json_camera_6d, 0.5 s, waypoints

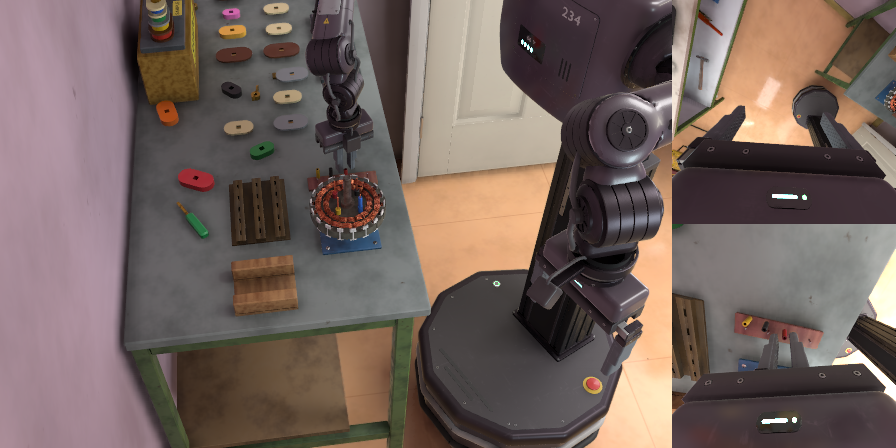R 19 -127 1705, 3 65 76, 90 -34 26, 16. L 279 120 938, 3 64 76, -53 -64 56, 110. Base. Camera 1269, -3 -65 -76
{"right": {"position": [0.019, -0.127, 1.705], "rotation": [-0.428, -0.683, 0.592, 0.903, -0.341, 0.259], "gripper": 0.016}, "left": {"position": [0.279, 0.120, 0.938], "rotation": [-0.846, 0.422, -0.325, -0.532, -0.638, 0.556], "gripper": 0.110}, "base": [0.000, 0.000, 0.000]}

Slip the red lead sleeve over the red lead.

{"right": {"position": [0.020, -0.119, 1.714], "rotation": [-0.429, -0.683, 0.592, 0.903, -0.343, 0.259], "gripper": 0.016}, "left": {"position": [0.279, 0.120, 0.938], "rotation": [-0.846, 0.422, -0.325, -0.532, -0.638, 0.556], "gripper": 0.110}, "base": [0.000, 0.000, 0.000]}
